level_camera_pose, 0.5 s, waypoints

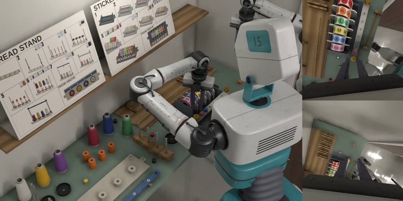R 404 1141 1662, 0 100 0, 88 0 -48, 36. L 180 1280 1419, 0 100 1, 95 0 -32, 26. Base. Camera 1382, -1 66 75, 100 2 0
R601785665500600500588500452036 L545820605500600501595500468026 B500500500

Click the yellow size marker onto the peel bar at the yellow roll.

L509808579500600500596500527026
